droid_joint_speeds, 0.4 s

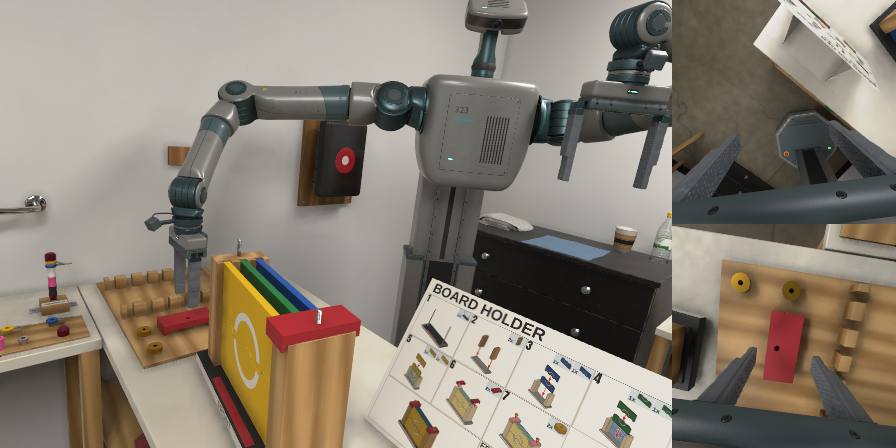R joints 31 88 -71 88 90 -50 47, 360 -707 93, 0 0 -100, -74 -68 0, 78. L joints 104 35 -83 116 -73 98 -97, 504 134 495, 0 0 -100, 0 -100 0, 128. Torso joints 889. Base. Camera 1304 -317 551, -97 -4 -24, -6 99 10

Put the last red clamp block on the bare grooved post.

[-0.02, -0.03, -0.01, -0.03, -0.01, 0.03, 0.00, 0.39, 0.00, 0.00, 0.00, 0.00, 0.00, 0.00, 0.00, 0.00, 0.000, 0.000, 0.000, 0.000]
